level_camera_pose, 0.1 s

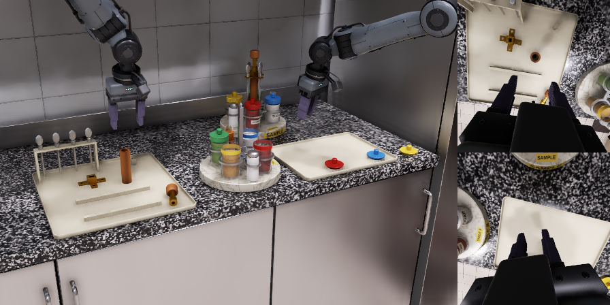R 242 547 1594, -16 98 13, 64 0 77, 30. L -264 481 1327, -9 98 19, 90 0 44, 59. Base. Camera 1522, 0 39 92, 100 -1 0
R561637648484598513564500577030 L434620582491598519590500544059 B500500500

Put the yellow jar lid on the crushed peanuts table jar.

R575639649485598515572500569030
